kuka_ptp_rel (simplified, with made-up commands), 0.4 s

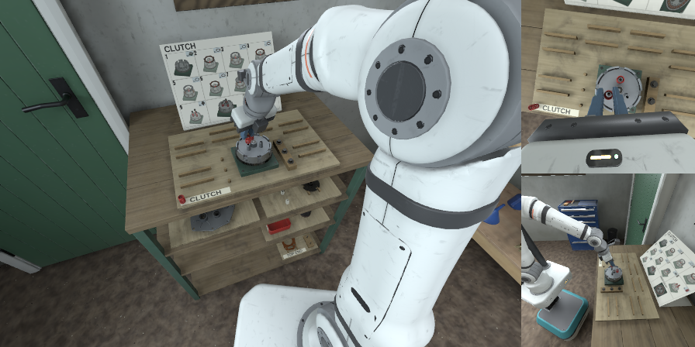R joints -26 9 111 9 36 -19, 527 247 138, 32 25 -91, 62 -79 0, 16. Torso joints 401. Camera 1 157 569, 65 6 -76, 10 -100 0

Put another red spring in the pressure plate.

PTP_REL {A1 0.05, A2 0.20, A3 0.71, A4 0.24, A5 -0.90, A6 -0.33}
GRIP(11.5)
